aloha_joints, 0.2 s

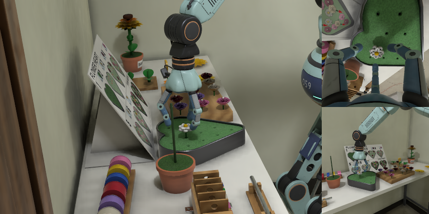R joints -16 47 74 -2 48 -147, 589 175 876, 6 3 -100, -96 27 -5, 65, tips 0 -42 147, 35 20 147, -35 20 147. Torso joints 278. Base. Camera 1031 1393 1442, -28 -89 -37, -94 33 -8
[-0.277, 0.819, 1.289, -0.039, 0.837, -2.572, 0.46, 0.000, -0.042, 0.147, 0.035, 0.020, 0.147, -0.035, 0.020, 0.147, 0.278, 0.000, 0.000, 0.000]

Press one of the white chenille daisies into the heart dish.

[-0.274, 0.720, 1.462, -0.023, 0.615, -2.586, 0.50, 0.000, -0.044, 0.147, 0.038, 0.022, 0.146, -0.038, 0.021, 0.147, 0.278, 0.000, 0.000, 0.000]
